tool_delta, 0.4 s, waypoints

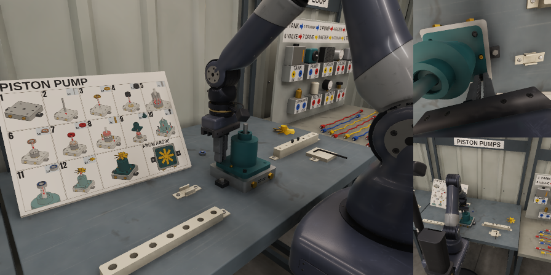R 41 296 662, 0 100 0, -64 0 -77, 9. Base. Camera 352, 0 34 94, 100 -1 0

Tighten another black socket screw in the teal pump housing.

R500502500500500441515 B500500500
